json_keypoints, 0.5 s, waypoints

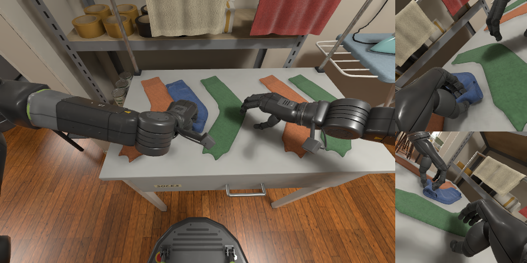R 474 -173 863, 29 35 -89, 58 68 45, 47, tips 15 16 125, 21 78 125, 4 78 125, -12 78 122, -28 80 110. L 468 20 845, 27 -8 -96, -91 30 -29, 13, tips 16 -32 125, 21 -61 126, 4 -60 126, -13 -61 121, -28 -58 109. Base. Head 0 46. Camera 154 -1 1252, 57 0 -82, 0 -100 0
{"right": {"points": [438.8, -214.6, 970.1, 454.4, -195.8, 847.9, 493.4, -150.1, 878.5], "thumb": [14.7, 15.8, 124.5], "index": [20.9, 78.1, 124.9], "middle": [3.6, 78.3, 125.3], "ring": [-12.3, 78.4, 121.5], "little": [-28.1, 80.1, 109.7]}, "left": {"points": [434.9, 30.2, 960.2, 452.5, 24.9, 840.5, 482.6, 15.1, 849.9], "thumb": [15.5, -32.2, 124.7], "index": [21.1, -60.8, 125.6], "middle": [4.1, -59.7, 126.1], "ring": [-12.8, -60.6, 121.3], "little": [-27.7, -58.1, 109.3]}, "base": [0.0, 0.0, 0.000], "head": [-0.001, 0.797]}

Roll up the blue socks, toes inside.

{"right": {"points": [439.1, -214.6, 970.0, 454.9, -196.2, 847.8, 494.1, -150.6, 878.3], "thumb": [14.6, 15.5, 124.3], "index": [20.8, 78.9, 125.4], "middle": [3.6, 78.4, 125.3], "ring": [-12.2, 77.9, 121.5], "little": [-28.0, 80.2, 109.7]}, "left": {"points": [439.7, 28.0, 961.6, 462.1, 21.7, 843.4, 480.4, 15.8, 848.9], "thumb": [15.0, -39.7, 124.3], "index": [21.2, -49.9, 125.0], "middle": [3.9, -50.1, 125.2], "ring": [-12.9, -51.4, 121.5], "little": [-27.8, -49.9, 109.3]}, "base": [0.0, -0.8, 0.000]}
